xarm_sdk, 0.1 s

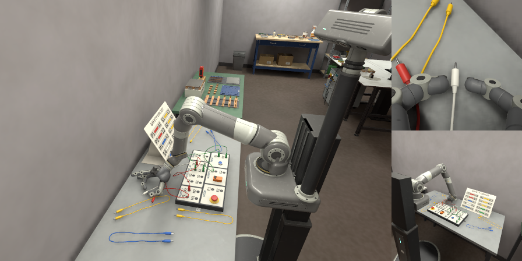R 679 -24 871, 57 55 -61, 76 -64 14, 22, tips 0 -23 158, 30 124 157, 0 22 160, -30 125 157. Base. Camera 303 886 1844, 10 -85 -51, -99 -13 2
arm.set_servo_cartesian([679.3, -23.7, 870.8, 166.9, -51.1, 60.2])
arm.set_gripper_position(121)
arm.move_thumb(0.0, -23.4, 157.6)
arm.move_index(30.3, 124.3, 157.1)
arm.move_middle(0.0, 21.6, 160.2)
arm.move_ring(-30.3, 124.6, 156.8)
base.move(0.0, 0.0, 0.0)

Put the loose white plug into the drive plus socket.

arm.set_servo_cartesian([679.0, -23.7, 869.2, 166.3, -51.1, 60.6])
arm.set_gripper_position(63)
arm.move_thumb(0.0, -17.4, 157.6)
arm.move_index(30.3, 124.1, 157.4)
arm.move_middle(0.0, 16.6, 160.2)
